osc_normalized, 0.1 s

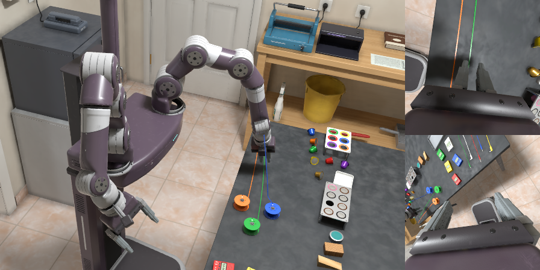R 289 -397 1107, 43 27 -86, -24 -88 -40, 94. L 425 384 855, 13 32 -94, 95 24 21, 21. Base. Camera 723 -1111 2082, -29 74 -60, 90 42 8

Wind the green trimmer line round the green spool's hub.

[0.000, 0.000, 0.000, 0.000, 0.000, 0.000, -1.00, 0.002, 0.003, -0.035, -0.085, 0.037, 0.000, 0.55, 0.000, 0.000, 0.000]
